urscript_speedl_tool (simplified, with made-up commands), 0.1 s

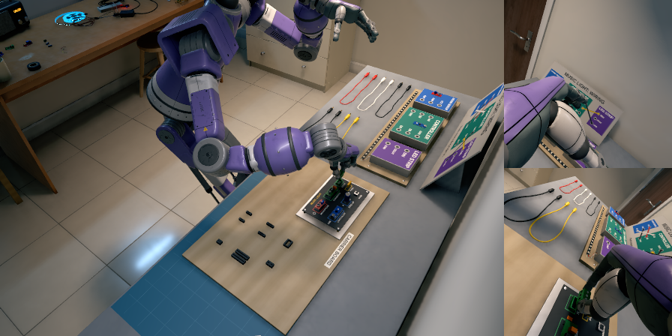R 234 790 789, 9 99 -4, 66 -3 75, 5, tips 15 32 124, 16 60 125, 6 45 63, -11 43 56. L 286 500 1066, 11 48 -87, -99 0 -13, 96, tips 15 12 123, 21 -106 124, 4 -106 125, -13 -107 122. Base. Camera 864, -3 70 72, 100 4 0

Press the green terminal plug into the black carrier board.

right: speedl(in_tool([0.000, 0.000, 0.000, 0.00, 0.00, 0.00]), a=5)
right: rq_move(255)
right: set_thumb([0.000, 0.000, 0.000])
right: set_index([0.000, 0.000, 0.000])
right: set_middle([0.000, 0.000, 0.000])
right: set_ring([0.000, 0.000, 0.000])
left: speedl(in_tool([0.000, 0.000, 0.000, 0.00, 0.00, 0.00]), a=5)
left: rq_move(0)
left: set_thumb([0.000, 0.000, 0.000])
left: set_index([0.000, 0.000, 0.000])
left: set_middle([0.000, 0.000, 0.000])
left: set_ring([0.000, 0.000, 0.000])
set_base([0.000, 0.000, 0.00])
